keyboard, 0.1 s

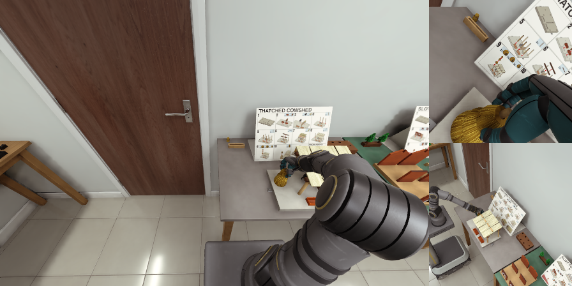R 325 557 409, -3 100 -3, -1 3 100, 31, tips 13 17 104, 20 60 106, 5 61 105. Base. Camera 663, 0 68 74, 100 0 0

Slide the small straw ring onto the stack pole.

> z2 thumb -1 -9 1 index 0 6 1 middle 0 5 1
